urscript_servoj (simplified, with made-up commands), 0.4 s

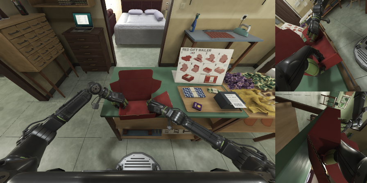R joints 16 44 -49 112 16 -18 -48, 485 -99 845, 91 5 -42, -4 100 2, 0, tips 15 38 124, 23 51 126, 6 51 125, -10 43 56, -22 42 51. L joints 36 38 -42 100 81 -73 -47, 432 113 857, 2 -7 -100, -7 99 -7, 19, tips 16 -30 123, 24 -63 125, 7 -64 125, -10 -41 61, -21 -40 55. Torso joints 434. Base. Head 0 49. Camera 100 0 1401, 66 0 -75, 0 -100 0
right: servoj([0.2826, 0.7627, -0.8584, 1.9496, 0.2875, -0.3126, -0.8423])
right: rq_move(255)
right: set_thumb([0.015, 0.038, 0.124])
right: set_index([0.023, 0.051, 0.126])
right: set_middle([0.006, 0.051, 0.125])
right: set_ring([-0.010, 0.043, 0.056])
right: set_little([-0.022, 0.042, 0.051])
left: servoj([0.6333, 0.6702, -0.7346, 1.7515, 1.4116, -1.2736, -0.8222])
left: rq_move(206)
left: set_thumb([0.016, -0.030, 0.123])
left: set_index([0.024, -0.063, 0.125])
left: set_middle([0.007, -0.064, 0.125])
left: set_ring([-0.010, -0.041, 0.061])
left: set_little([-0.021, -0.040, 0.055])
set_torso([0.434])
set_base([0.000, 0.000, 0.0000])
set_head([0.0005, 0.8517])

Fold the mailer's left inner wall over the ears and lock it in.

right: servoj([0.2869, 0.7609, -0.8628, 1.9411, 0.2885, -0.3052, -0.8448])
right: set_thumb([0.016, 0.052, 0.119])
right: set_index([0.022, 0.045, 0.124])
right: set_middle([0.006, 0.047, 0.123])
right: set_ring([-0.011, 0.042, 0.056])
left: servoj([0.6285, 0.6730, -0.7326, 1.7443, 1.4145, -1.2732, -0.8327])
left: rq_move(215)
left: set_thumb([0.015, -0.031, 0.123])
left: set_index([0.023, -0.060, 0.124])
left: set_middle([0.006, -0.062, 0.124])
left: set_ring([-0.011, -0.042, 0.058])
left: set_little([-0.021, -0.041, 0.053])
set_base([0.000, 0.000, 0.0001])
